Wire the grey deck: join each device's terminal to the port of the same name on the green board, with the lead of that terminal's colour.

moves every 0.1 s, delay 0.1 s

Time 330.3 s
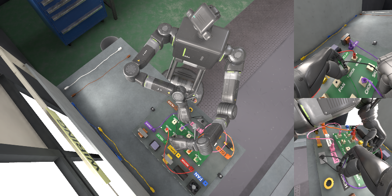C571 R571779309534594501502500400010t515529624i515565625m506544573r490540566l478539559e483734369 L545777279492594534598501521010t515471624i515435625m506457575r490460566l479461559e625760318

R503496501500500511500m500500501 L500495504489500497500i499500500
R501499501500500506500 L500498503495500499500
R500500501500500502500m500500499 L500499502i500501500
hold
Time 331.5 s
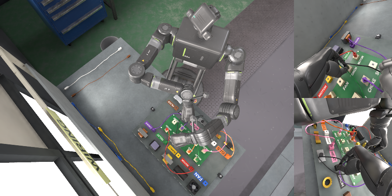C571 R572777309518598500501500400000t515536625i516558626m506543574r490540566l478539559e490728365 L545775279497598517598500521001t515465624i516442626m506457575r490460566l479461559e628760318

Rt501506498i501494498m500500499r500500499l501501499 Lt500499500i500501500
Rt501507497i501493497m500500497r500500497l501501498 Lt501496498i501505498m500500499
Rt500507498i501493498l501500497 Lt500494498i501508497m500500497r500499498l500500498
Rt500507498i501493498m500500497r500500497l500500497 Li501508497r500500497
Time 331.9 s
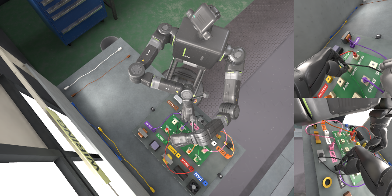C571 R572777309518598500501500400000t515538624i516556625m506544572r490540564l479540558e490728365 L545775279497598517598500521000t515463624i516444625m506457574r490460566l479461559e627760318

Rt500508498i501492497m500500497r500500497 Lt500494498m500500497l501500497
Rt501509497i502491496m500500497r500500497l500500498 Lt500493498i501508498m500500497r500500497
Rt501510497i502490496m500500497r500500497l500501498 Lt501492497i502509497m500500497r500500497l501499498
R499501502t501511496i502489496m500500497l501501498 L501501502t501491497i502510497m500500497l500500498
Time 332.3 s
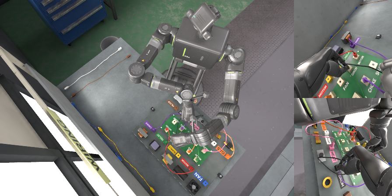C571 R572777309518598500501500400000t515538624i516555625m506544569r490540561l479539555e490728365 L545775279497598517598500521000t515463624i516445625m506456570r490460562l479461556e627760318

R497502502t501512496i502488496m500500497r500501497l501501498 L501502503t501489497i502510496m500500497r500500497l500500498
R497505502 L501505503e500499500
R497508502m500500497l500501498 L501508502i502511496m500500497r500499497l500499498
R498511502 L502511501
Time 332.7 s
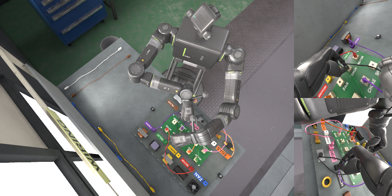C571 R571777309518598500502499400000t516538624i517554625m506544566r490541558l479541552e489728366 L545776280496598517598500521000t516462624i517446625m506456567r491460559l479461554e628760318

R498513501m500501498r499501499l499501499 L501514501t501489496i501511496m500500497l500499498
R498515501 L501516500500500499500r499499499
R498516502 L502517500
Rr500501499 Lm500499498r499499499l500499499
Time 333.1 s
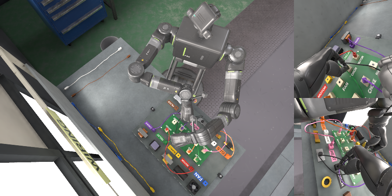C571 R571779309518598499502499400000t516539624i517553624m506545563r490541557l478542551e488730366 L545777280495599517598501521000t516462624i517448624m506456564r490459557l479459552e628760318

R499513502
hold
hold
R500509502t500509497i500493497r500501500 L502509501t500491497i501507497m500500501r500499500
R500505502t500500499i499502499m500499504r500499502l500500501 L501506501t500499499i500498500m500499503r500500502l500501501
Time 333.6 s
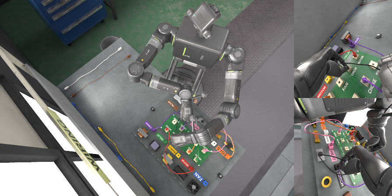C571 R571779309519598499502498400000t516539624i517553624m506545563r490542556l478542551e488730366 L545777280495599516598502521000t516462624i517448624m506455563r490458556l478459551e629761318

R500503501t499490501i498512501m500497507r500498507l501499504e502497499 L500503501t500509500i499488501m500501508r500501507l501502506
R500500501t499487501i498515501m500499506r500498509l501498505 L500500502t499512501i498484502m500501509r500501505l501502505
Rt499486501i498517502 L500499502t499513501i498482502
R501498502t500492500i499509501m500500502r500500504 L500497502t500507501m500501504r500502503l500500502
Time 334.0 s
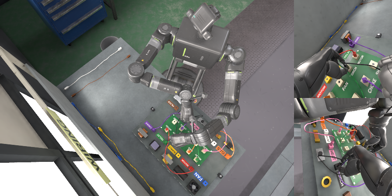C571 R571779309518598500501500400010t515529624i515564625m507543570r490540564l478540555e489729366 L545777279497598517598500521010t515471624i516436625m506456571r490459562l479461556e628760318

R500493503t500498500i500502500m500500502l500500502 L500493502t500502500i500498500m500500502r500502503
R497487503m500500502 L501488500r500501503l500500502
R486476502500502501500t500501500m500500502l500500502 L502477489499500500500m500500501l500500502
R475466505500504502500i500499500m500500502 L501469479498501499500r500499501
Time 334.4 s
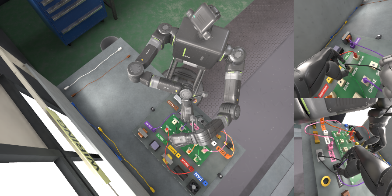C571 R570776309518598500501500400016t515525625i515569625m507543572r490540566l478540558e488727366 L545774279497599517598500521016t515475624i515431626m506456574r490461565l478461558e628759317

R470461514501511506500m500500502 L494465477493503498500
R471464525502519511500e498465507 L486468482489505497500l501500501
R477473531503524514500m500501501l501499501e511463501 L481475489486506497500
R481481532504526516500 L478482494485506498500
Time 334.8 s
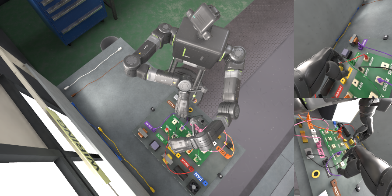C571 R558761316507600499482501402016t515525624i515569625m507543574r490540566l478540559e484716370 L542760269500600506599499516016t515475624i515431626m506457574r490460566l479461559e621746314

R485489532506526515500e523467496 L477489497485506498500
R486493532508526515500e528461499 L477494498485506498500
R486496531509526514500e531453505 L477497499485506498500
R486498531509526513500e533455508 L477499501485506499500
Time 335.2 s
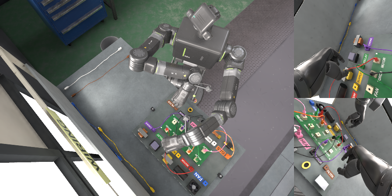C571 R550756329488599509448502415016t515525624i515569625m507544574r490540566l479539559e493700370 L532756267503599485600498507016t515475624i515431626m506457574r490460566l479461560e613740315

R487500529509525512500e531463508 L479499501485506500500
R488501525509522510500e527474506 L481501501487505500500
R492501517507515506500e516487503 L487501501492503500500
R496501510504508503500 L493501501495502500500
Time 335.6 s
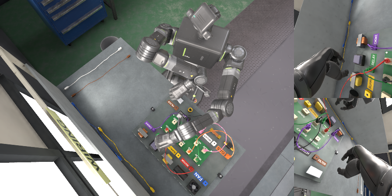C571 R545756341480594526423501436016t515525624i515569625m507544574r490540566l479539559e505683374 L523756265501594467600498500016t515475624i515431626m506457574r490460566l479461560e609739316

R499501505502503502500
hold
L501500502
R500500501
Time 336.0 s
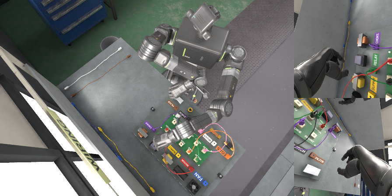C571 R544756342479593530420501440016t515525624i515569625m507544574r490540566l479539559e508682374 L522756265501593464600498499016t515475624i515431626m506457574r490460566l479461560e608740317

B500500499
B502497493
B504491481
B507484467
B510478454
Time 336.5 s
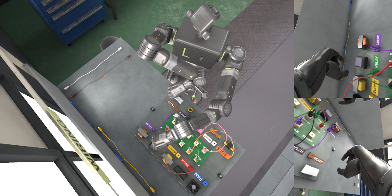C571 R542756343479593530419501441016t515525624i515569625m507544574r490540566l479539559e505682376 L518756266500593464600499497016t515475624i515431626m506457574r490460566l479461560e604740316

B513473443
B514468433
B515465427
B515463422
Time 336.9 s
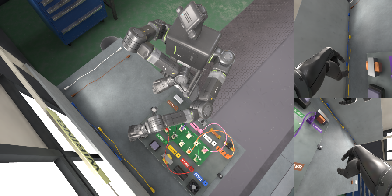C571 R517756351484593533411501455016t515525624i515569625m507544574r490540566l479539559e486682389 L482756279494593465598499481016t515475624i515431626m506457574r490460566l479461560e575740315

B515462421
B515462421
B515464426
B514468431
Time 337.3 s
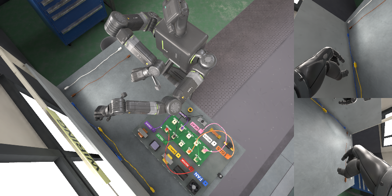C571 R485756370492593535403501476016t515525624i515569625m507544574r490540566l479539559e464682413 L434756308487593467591498460016t515475624i515431626m506457574r490460566l479461560e533740321

B512472439
B510477451
B508483465
B505490478
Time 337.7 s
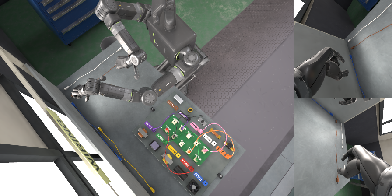C571 R464756390498593536400501493016t515525624i515569625m507544574r490540566l479539559e450682435 L403756338481593469583498444016t515475624i515431626m506457574r490460566l479461560e502739333

hold
hold
hold
R502499500500500500500
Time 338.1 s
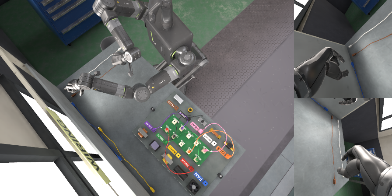C571 R459756394500593536400501497016t515525624i515569625m507544574r490540566l479539559e447683441 L396756345480593470581498441016t515475624i515431626m506457574r490460566l479461560e495739337

hold
hold
hold
hold
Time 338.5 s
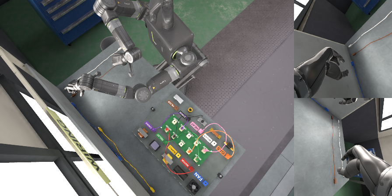C571 R459756394500593536400501497016t515525624i515569625m507544574r490540566l479539559e447683441 L397756344480593470581499441016t515475624i515431626m506457574r490460566l479461560e495739337

hold
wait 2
R501499503501502500500e503498499 L499499502499501501500
R502499508503505500500e507494498 L497499504497501502500
R503500516507512500500e511491496 L492499507494503504500
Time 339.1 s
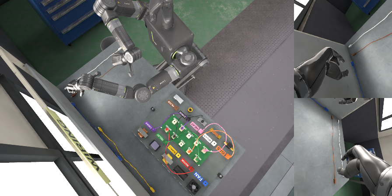C571 R459756394501593537400502498016t515525624i515569625m507544574r490540566l479539559e448682441 L396756344479593470580499441016t515475624i515431626m506457574r490460566l479461560e495739337

R504501525511518500500e509494495 L486500510491505507500
R505504532514524498500e510494494 L482504513490507509500
R505507535516527497500e505498496 L480507515488507510500
R505510537516527495500 L480510515488507511500
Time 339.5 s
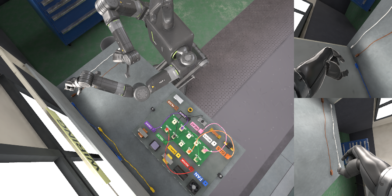C571 R461757403512587548402501521016t515525624i515569625m507544574r490540566l479539559e451679439 L391757347469587462577499436016t515475624i515431626m506457574r490460566l479461560e494740340

R505515539515527494500 L480516514488508512500
R503521541514528493500e473524509 L479522512489508512500
R503529541513527491500e468531512 L479529512489507512500
R501541538511524491500 L480541510491506511500
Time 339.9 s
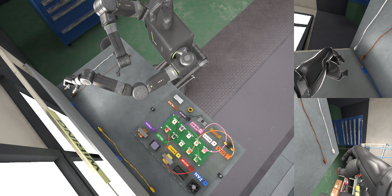C571 R464763419539574555418500557016t515525624i515569625m507544574r490540566l479539559e446684441 L382763352452574453569499428016t515475624i515431626m506457574r490460566l479461560e493746343

R500549532509519492500e468545511 L483549507492505509500e500519510
R501549520505511495500e473548506 L490549503495503505500e501510505
R501540508e484539499 L497539501e501506502
R501526501 L501525499500501501500e501505502
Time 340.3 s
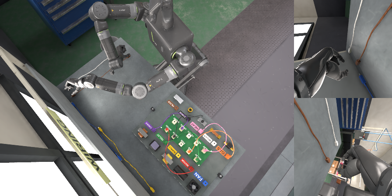C571 R465781432561561550437500578016t515525624i515569625m507544574r490540566l479539559e434701445 L374781356440562449564499424016t515475624i515431626m506457574r490460566l479461560e493754347

R502513500 L503512499e501502501
R501504500 L502503500e500499501
R501501500
hold
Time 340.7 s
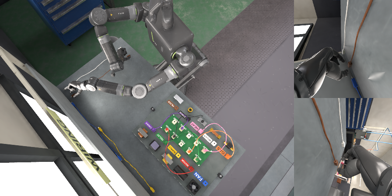C571 R465789432561561550437500578016t515525624i515569625m507544574r490540566l479539559e432707444 L374788355439561449564500423016t515475624i515431626m506457574r490460566l479461560e494755347

hold
L502498500
hold
R501498500
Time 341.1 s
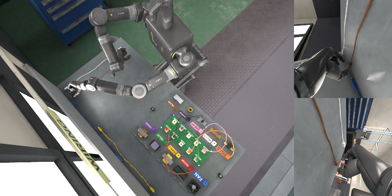C571 R465789432561562550437500578016t515525624i515569625m507544574r490540566l479539559e432707444 L374789355439561449564500423016t515475624i515431626m506457574r490460566l479461560e493755347

R501497499
hold
hold
hold
R501506500t500505500i500495500 L502505500t500495500i500506500
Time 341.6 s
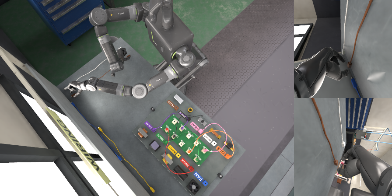C571 R465788432561562550437500578016t515525624i515569625m507544574r490540566l479539559e432707444 L374789355439561449564500423016t515475624i515431626m506457574r490460566l479461560e493755347

R501512500 L502511500
R501514501t500505500i500495500 L502512500501500500500i500506500
R501510501t500504500i500495500e497513500 L501508500t500496500i500506500e499500502
Rt500504500i500495500e497510501 Lt500496500i500506500
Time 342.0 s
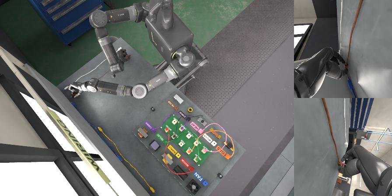C571 R465793432561562550437500578009t515530624i515564625m507544574r490540566l479539559e432710442 L374793355439562450564500423008t515470624i515437626m506457574r490460566l479461560e494756347

Rt500504500i501495500 Li501506500
R501499500t500505500i501494500 Lt500496500i501507500
Rt500505500i501494500 Lt500499500i500503499
Rt500504498i500495498 Lt500494498i501508497m500500499r500500499l500500499
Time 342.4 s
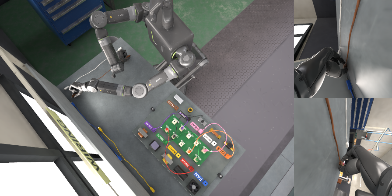C571 R465793432561562550437500578003t515534625i516559626m507544574r490540566l479539559e431712443 L374793355439562450564500423003t515468625i516442627m506457574r490460566l479461560e494756347

Rt501510496i502489495m500500497r500500497l500501498 Lt501488496i502512495m500500497r500500497l500500497
R502499500t502514495i503485494l500500497e498504502 Lt501492497i501508497
R502498500t501509497i501491497m500500497r500500497l501500497e497506503 L502498501t501493498m500500497r500500497l501500497
R501498500t501506498i501493498m500500497r500500497l501500498e497505503 Lm500500497r500500497l501499498e499496499
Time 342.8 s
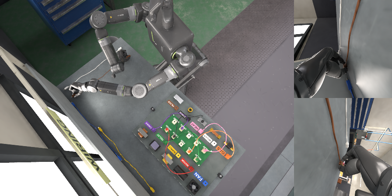C571 R465793432561562550437500578001t515535624i516558625m507544572r490540564l479539557e431712443 L374793355439562450564500423002t515467624i516443626m506456572r490460563l479461557e494756347

Rm500500497r500500497l501501498 Lm500500497l501499498
Rt501507498m500500497r500500497l500500498 L501498500m500500497r500500497l500500498
Rm500500497r500500497l500500498 Lm500500497l500500498
R501498500 L501497500
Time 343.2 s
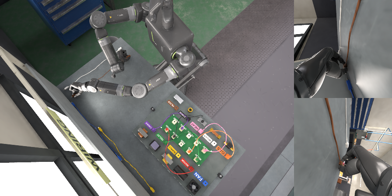C571 R465793432561562550437500578002t515534624i516558625m507544568r490540561l479540555e430713444 L374793355439562450564500423002t515467624i516444626m507456568r490460560l479460554e494755347

R501494500m500500497r500501498l500501498 L502492500m500500497r500499498l500499498
R501486500 L502485501
R499469499 L503469502
R498453497m500501498r500501499l500501499 L505452502m500499498r500499499l500499499
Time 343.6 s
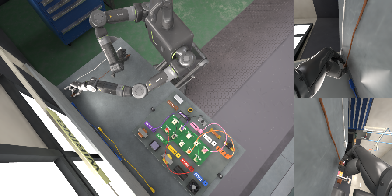C571 R465790432561562550437500578002t515534624i516558625m507544565r490541558l479540553e430712445 L374790356439562450564500423002t515467624i516444626m507456565r490459558l478459552e494754346

R498441493500499502500 L510439501501499499500
R500437489498496503500t501509498i501492497r499501499 L516436500502498497500
R504438482495491505500t501511497i501490496r499501499e523454500 L524438493505497495500i501507498r499499499
R509442477493486507500t502512496i502488495l500500499e536448490 L532442487507495492500
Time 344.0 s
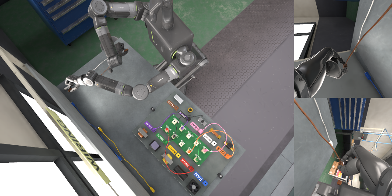C571 R464766429557565550434500575002t515534624i516558625m507545564r490542557l478541552e433698449 L378766356442564450565500424003t515467624i516444626m507455564r490458557l478458552e495745340

R515449472490481510500t502510497i502490497m500500499r500501498e541451487 L540449479510494489500t502491497i502509497
R519456469487478511500t501507498i501494498e542458489 L544455474512493488500t502489497i502511496r500499499
R521466469485477510500r500501499e544461493 L546466470514492487500t502487496i502512495m500500499e520478476
R520475470484477509500i501492497e539468496 L545475469514492487500t502486496i502514495e521483478
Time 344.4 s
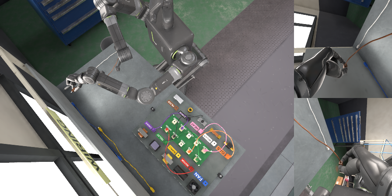C571 R469747417533579551416500555002t516535624i516558625m507545563r490543556l478541551e449678445 L395747347456578456572500430002t515467624i516444626m507455564r490457556l478458551e500734330

R518482469482477508500t501506498i501493498e529478498 L547481470515492487500t502484495i502515494e523488477
R516488468482477506500t501507498i501492498e518488499 L549488473515492487500t502483495i503516494
R514493467482476504500i501493498e512493500 L550494473515492487500
R513496467481476503500m500500501e507495502 L550497474515492488500l500500499
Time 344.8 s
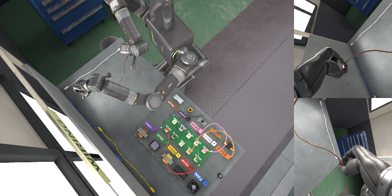C571 R475741403509592537403499524002t516534624i516558625m507545563r490543556l478541551e462668444 L415741335476592470579500439002t516466624i517444626m507455563r490457556l478458551e510729320

R512498470482478501500i501492497e498500502 L547499476515492489500
R510498475484481500500t501509498i502490497e492503502 L541499479514493491500
R507499483489487499500t500508498i501492498 L529500486510495494500
R504500491493493499500t501507498i501493498m500500499 L516500492505497496500
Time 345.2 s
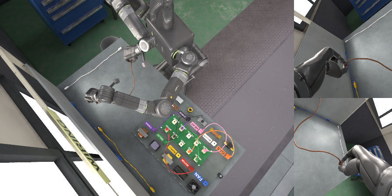C571 R479741390499599516400500494002t515534624i516558625m507545563r490543556l478541551e462667444 L433741325491599487585501447001t515466624i518443626m507455563r490457556l478458551e522730312

L506499498t502487495i501514494
R500499501m499500500 Lt502492498i500509497
Rr500500501 Lt502494498i500508497
Li500507497l501500501
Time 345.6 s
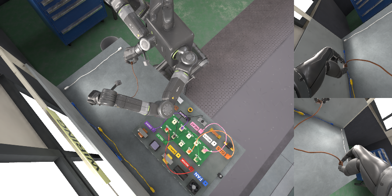C571 R479741388499599512400500491002t515534624i516558625m506545563r490543556l478541551e461667445 L436741324494599489586500448002t516466624i517443626m507455563r490457556l478458551e525730310

Lm500500501
Li501507498r500500501
R500499503 L499499502
R499500503 L499498502
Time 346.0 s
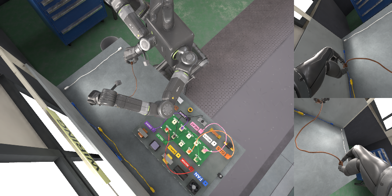C571 R479741388499599512400500491002t515534624i516558625m506545563r490543557l478541551e461667445 L436741324494599489586500448003t516467624i516443625m507455563r490457556l478458551e525730310

hold
R500499502
hold
hold
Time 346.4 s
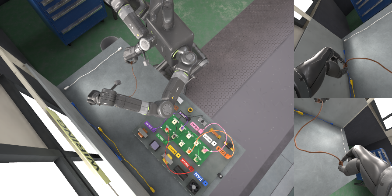C571 R479741388499599512400500491002t515534624i516558625m506545563r490543557l478541551e461667445 L436741324494599489586500448003t516467624i516443626m507455564r490457557l478458551e525730310

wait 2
B497503503
B490510511
B479521522
B468531532
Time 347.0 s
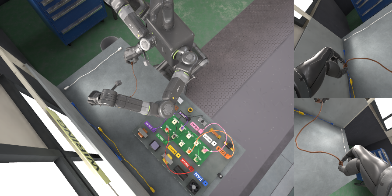C571 R480741387499599512401501490002t515534624i516558625m506545563r490543557l478541551e463667444 L438741323495599489586499449003t516467624i516443626m507455564r490457557l478458551e528730310

B460539539
B457542542
B458540541
B463535537
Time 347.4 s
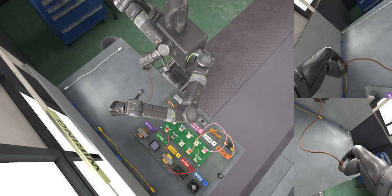C571 R507741376498599512402500480002t515534624i516558625m506545563r490543557l478541551e484667432 L472741307495599489591500458003t516467624i516443626m507455564r490457557l478458551e563730304

B472527528
L495502502 B484516517
Lt500493498
hold
